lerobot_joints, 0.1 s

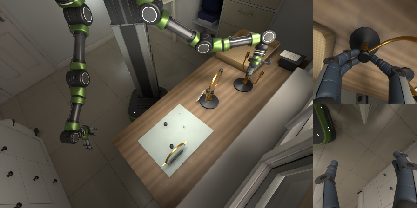R joints -1 51 24 0 -115 1, 646 -212 -9, 0 0 -100, 100 0 0, 126, tips 0 -75 146, 12 74 147, -12 74 147. L joints 88 48 54 40 -111 81, 168 843 127, -1 0 -100, 93 -38 -1, 23, tips 0 21 144, 12 -20 146, -12 -19 146. Torso joints 566. Base. Camera 948 405 946, -53 -17 -83, -11 98 -13
{"right_j1.pos": -0.6, "right_j2.pos": 51.0, "right_j3.pos": 23.7, "right_j4.pos": 0.5, "right_j5.pos": -114.7, "right_j6.pos": 0.6, "right_grip.pos": 100, "right_thumb_x.pos": 0.0, "right_thumb_y.pos": -74.8, "right_thumb_z.pos": 145.6, "right_index_x.pos": 11.5, "right_index_y.pos": 73.6, "right_index_z.pos": 146.7, "right_middle_x.pos": -11.5, "right_middle_y.pos": 73.6, "right_middle_z.pos": 146.7, "left_j1.pos": 88.2, "left_j2.pos": 47.7, "left_j3.pos": 53.5, "left_j4.pos": 40.1, "left_j5.pos": -111.3, "left_j6.pos": 81.2, "left_grip.pos": 18, "left_thumb_x.pos": 0.0, "left_thumb_y.pos": 20.7, "left_thumb_z.pos": 144.4, "left_index_x.pos": 11.5, "left_index_y.pos": -20.1, "left_index_z.pos": 146.0, "left_middle_x.pos": -11.5, "left_middle_y.pos": -18.8, "left_middle_z.pos": 146.0, "t1.pos": 566.0, "forward.pos": 0.0, "left.pos": 0.0, "turn_left.pos": 0.0}

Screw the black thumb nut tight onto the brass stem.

{"right_j1.pos": -0.6, "right_j2.pos": 51.0, "right_j3.pos": 23.7, "right_j4.pos": 0.5, "right_j5.pos": -114.7, "right_j6.pos": 0.6, "right_grip.pos": 100, "right_thumb_x.pos": 0.0, "right_thumb_y.pos": -74.8, "right_thumb_z.pos": 145.6, "right_index_x.pos": 11.5, "right_index_y.pos": 73.6, "right_index_z.pos": 146.8, "right_middle_x.pos": -11.5, "right_middle_y.pos": 73.6, "right_middle_z.pos": 146.8, "left_j1.pos": 88.5, "left_j2.pos": 43.0, "left_j3.pos": 62.1, "left_j4.pos": 40.8, "left_j5.pos": -102.2, "left_j6.pos": 98.7, "left_grip.pos": 22, "left_thumb_x.pos": 0.0, "left_thumb_y.pos": 23.7, "left_thumb_z.pos": 144.4, "left_index_x.pos": 11.5, "left_index_y.pos": -21.3, "left_index_z.pos": 145.9, "left_middle_x.pos": -11.5, "left_middle_y.pos": -20.1, "left_middle_z.pos": 145.9, "t1.pos": 566.0, "forward.pos": 0.1, "left.pos": 0.0, "turn_left.pos": 0.0}
